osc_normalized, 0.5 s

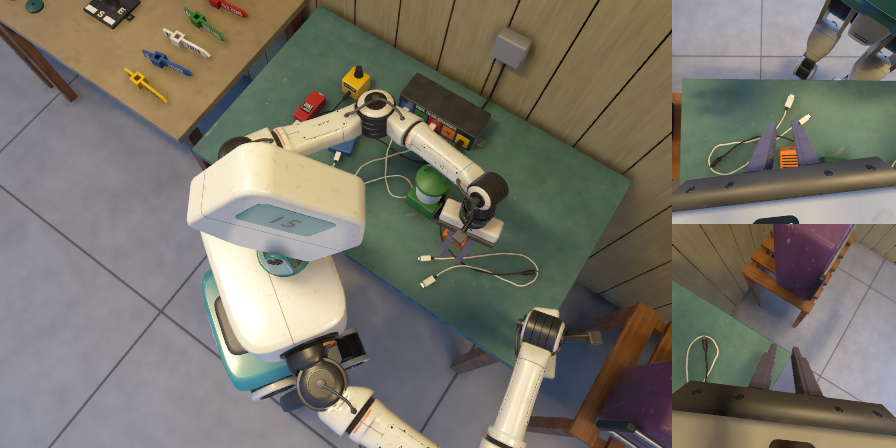R 515 -349 919, 28 -18 -94, -55 -83 0, 28. L 436 -63 889, -19 -16 -97, -67 74 1, 28. Base. Camera 80 -297 2095, 10 32 -94, 93 -37 -3

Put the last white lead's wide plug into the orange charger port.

[0.000, 0.000, 0.000, 0.000, 0.000, 0.000, 0.56, -0.083, -0.079, -0.150, 0.017, -0.031, -0.564, 0.57, 0.000, 0.000, 0.000]
